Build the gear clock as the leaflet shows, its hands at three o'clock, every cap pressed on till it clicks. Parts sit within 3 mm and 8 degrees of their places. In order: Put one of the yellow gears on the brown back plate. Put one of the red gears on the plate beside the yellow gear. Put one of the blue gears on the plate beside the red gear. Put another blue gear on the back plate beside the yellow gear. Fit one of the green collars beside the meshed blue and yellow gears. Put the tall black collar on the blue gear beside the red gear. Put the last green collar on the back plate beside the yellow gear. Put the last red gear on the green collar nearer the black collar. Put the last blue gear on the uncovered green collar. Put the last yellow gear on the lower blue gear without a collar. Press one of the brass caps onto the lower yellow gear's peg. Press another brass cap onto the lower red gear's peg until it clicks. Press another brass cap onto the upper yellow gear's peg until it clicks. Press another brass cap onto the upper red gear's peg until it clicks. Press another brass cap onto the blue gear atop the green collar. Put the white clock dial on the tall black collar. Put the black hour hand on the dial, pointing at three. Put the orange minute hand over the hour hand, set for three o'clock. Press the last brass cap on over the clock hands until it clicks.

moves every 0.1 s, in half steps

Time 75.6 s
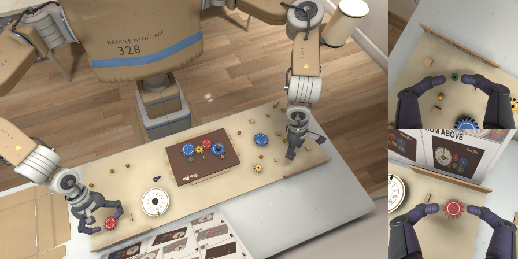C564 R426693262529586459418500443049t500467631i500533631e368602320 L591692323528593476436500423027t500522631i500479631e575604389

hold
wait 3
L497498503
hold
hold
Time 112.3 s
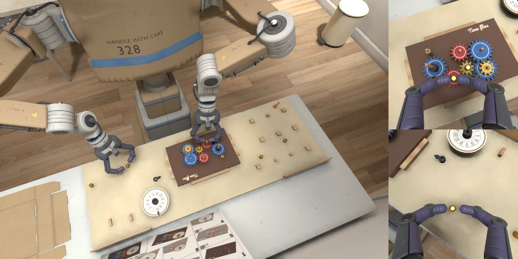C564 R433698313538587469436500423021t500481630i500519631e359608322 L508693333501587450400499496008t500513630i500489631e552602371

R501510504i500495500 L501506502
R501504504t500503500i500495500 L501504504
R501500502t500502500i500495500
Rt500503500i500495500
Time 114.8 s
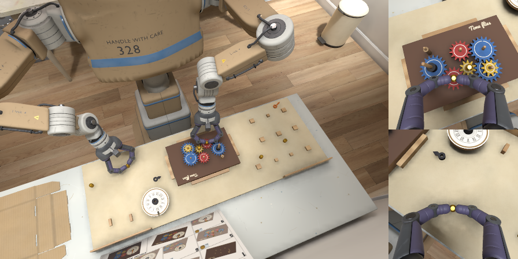C564 R433700313539587469436500423007t500487630i500511631e359610322 L508695333502587450400499496008t500513630i500489631e553604371

R501494502 Lt500493496i500510494
R505476503 L501496502t500498499i500504498
R516458506 L501498502t500501500i500499500
R545452515 Lt500504500i500497500
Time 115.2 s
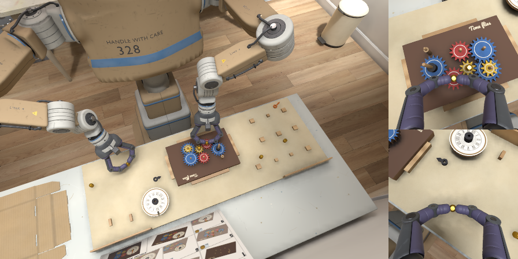C564 R435695313539587468436500423007t500487630i500511631e360607322 L508695333502587450400500496008t500514630i500489631e553604371

R572456520 L501494504t500506500i500494500
R592466525e622464475 L501476504t500505500i500493500
R603472528e635468484 L505456503t500502500i500495500
R608480531e636478497 L525444500500498500500
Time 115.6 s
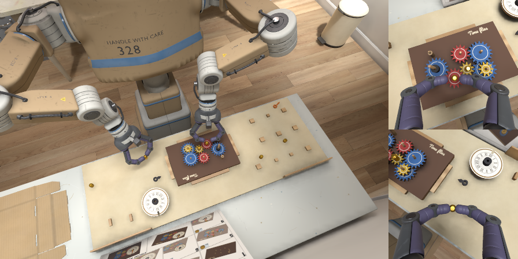C564 R455688318539587469436500423007t500487630i500511631e383600317 L509689333501587450400499496020t500519630i500482631e553600372

R606484532e624488508 L548444495500494500500t500501500i500498500
R608490531e619496518 L574456490500492500500
R605494530 L591470486500492500500
R599498529 L600486486502492499500e567496557
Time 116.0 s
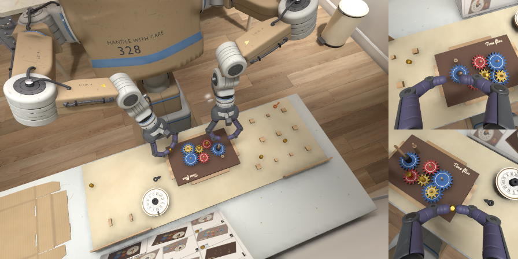C564 R477687324538587469436500423007t500487630i500511631e409598321 L526681330504587450400499491022t500520630i500481631e565594381

R588502526t500506497i500491495 L600492486499492498500e561498558
R568508521t500506496i500490494 L599498484499492498500
R545512515t500507496i500489494 L601502483500492500500
R521508509t500508495i500488492 L600508486500492500500
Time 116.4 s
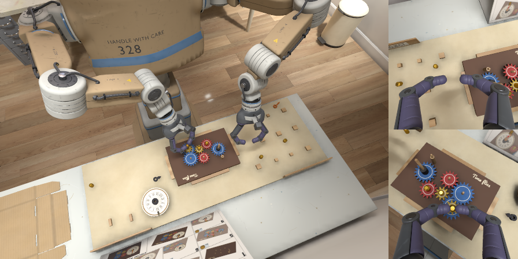C564 R491690328538587469436500423007t500487630i500511631e423601327 L548682326507587451401499485022t500520630i500481631e577595393

Rt500505497i500491495 L600510486499492498500
Rt500504497i500493496 L600514486499492498500
R496496501499500498500 L596518487498492499500
L590524488498492501500
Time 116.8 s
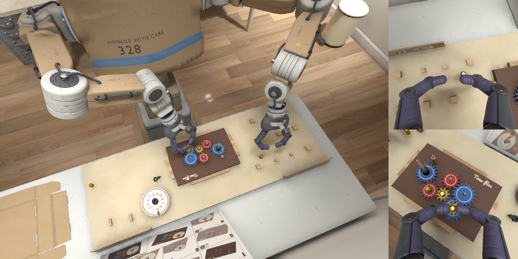C564 R491690328538587468436500423007t500487630i500511631e423602327 L567685323510587451402500480022t500520630i500481631e583599401

L578528489500492500500
L554530492499494498500
L531528494
L514514498498498499500
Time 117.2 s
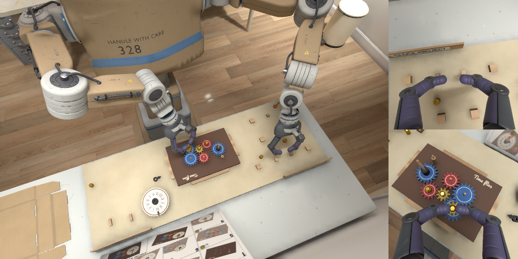C564 R491690328539587468436500423007t500487630i500511631e423602327 L580693321512587452403500476023t500520630i500481631e584604402

hold
L497496503
hold
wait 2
R496498499 L494496502
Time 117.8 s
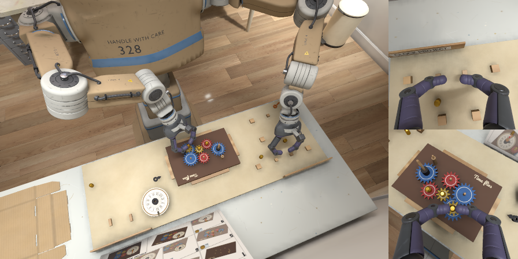C564 R491690328539587468436500423007t500487630i500511631e423602327 L580693321512587451403500475023t500520630i500481631e584605402

R494498500 L494496500
hold
hold
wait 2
R497500503
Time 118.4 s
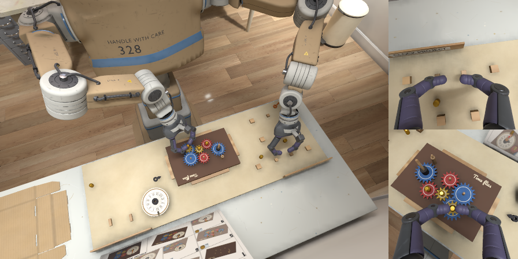C564 R491690327539587468436500423007t500487630i500511631e423602327 L580693321512587451403500475023t500520630i500481631e584605402

R496504501
R496508501
R496508501
R497508503
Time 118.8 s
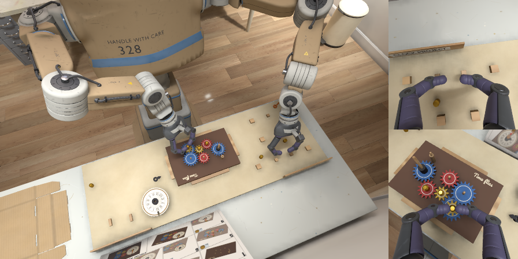C564 R491692327539587468436500423007t500487630i500511631e423603326 L580693321512587451403500475023t500520630i500481631e584605402

hold
hold
R498498501
hold
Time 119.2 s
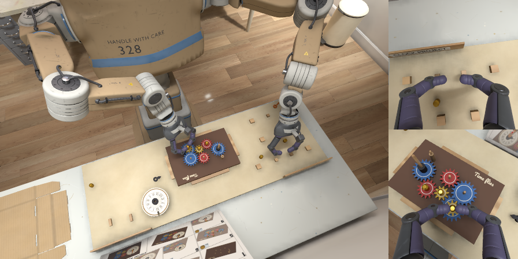C564 R491692327539587468436500423007t500487630i500511631e423604326 L580693321512587451403500475023t500520630i500481631e584605402

hold
R499504502
R499512502
R496514501
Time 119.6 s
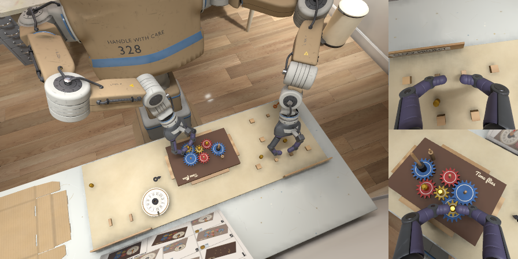C564 R491694328539586468436500423008t500487629i500511630e423605327 L580693321512587451403500475023t500520630i500481631e584605402

R496514501
R496514501t500506498i500492496
R496510501i500490496
R496500501t500507498i500489495
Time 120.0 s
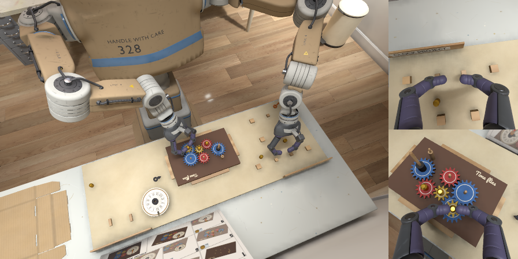C564 R491694327539586468436501423008t500487629i500512630e423605326 L580693321512587451403500475023t500520630i500481631e584605402

R494490502i500487495
R496488501t500509496i500486493
R496490501500500500500t500507496i500488493
Rt500508495i500487491
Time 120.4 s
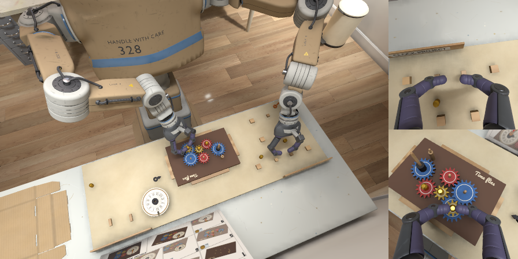C564 R490693327539587469436500423007t500487630i500511631e423604326 L580693321512587451403500476023t500520630i500481631e584605402

Rt500509495i500486491 L497496503
R499496502t500507496i500489493 L497494503
Rt500502499i500496498 L500484508500496500500
R499498502t500499500i500501500 L504472515500492500500
Rt500496500i500503500 L514478536500484500500
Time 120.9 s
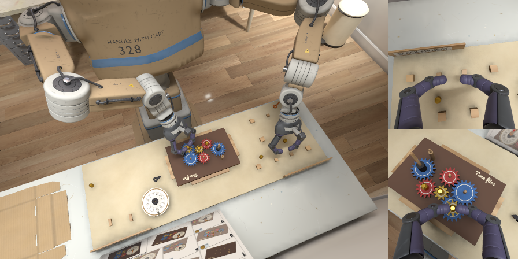C564 R491693327539587469436500423007t500487631i500511632e423604326 L580690322514587452404500473023t500520630i500481631e584603403

R496494501t500494500i500506500 L523492556500478500500
R489480499t500495500i500507500 L528504565500474500500e515496533
R476466494500502500500i500505499 L527510563502474499500e512500528
R448468483500506500500 L522512550502476499500
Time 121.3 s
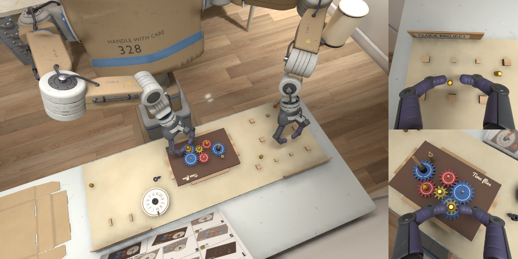C564 R489690327538587468436500423019t500481631i500517631e421601326 L586691334522587455410500457023t500520630i500481631e588602411

R422480473500508500500 L514512536500482500500
R406488467500508500500 L505506519
R399492463500508500500t500499499i500501500
R397496464500508500500
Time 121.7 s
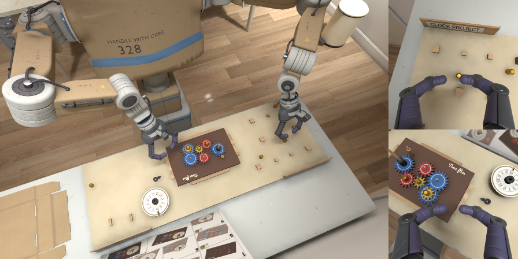C564 R471687320537586466432501427021t500481630i500518630e405598320 L589693339525587457414500450023t500520630i500481631e589604414

R395498464501510502500t500499500i500501500
R397500465501510502500
R397500464500510500500e390498501
R399502463500508500500
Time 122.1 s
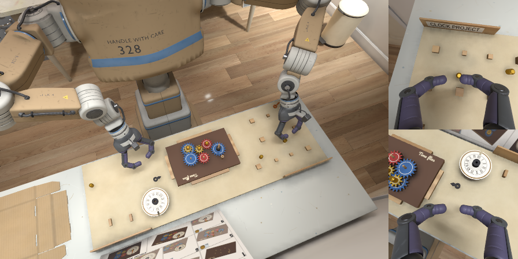C564 R449687312535587464427501432022t500480630i500519631e382598318 L589693339525587457414500450023t500520630i500481631e589604414

R399502463501508502500
R397504465501510502500
R395506464498510501500
R397508464498510501500
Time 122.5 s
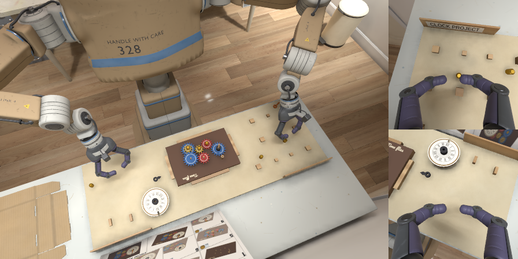C564 R428688304532587461422500437022t500480630i500519631e357601324 L589693339525587457414500450023t500520630i500481631e589604414

R399508465500508500500
R406510467500508500500
R413512470500508500500
R431512475500506500500e454510537
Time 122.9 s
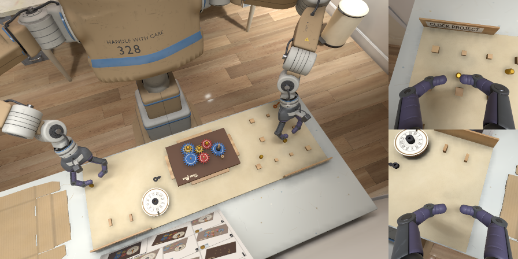C564 R408691297529587460419500442022t500480630i500519631e338605335 L589693339525587457414500450023t500520630i500481631e589604414

R452512484498504501500e476504525
R475508492498504501500
hold
R499498502
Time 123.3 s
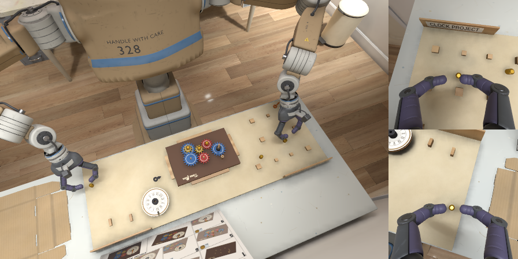C564 R401693294528586459417500444022t500480630i500519631e335606339 L589693339525587457414500450023t500520630i500481631e589604414

hold
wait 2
R502496501 L501498502
L503498503
hold
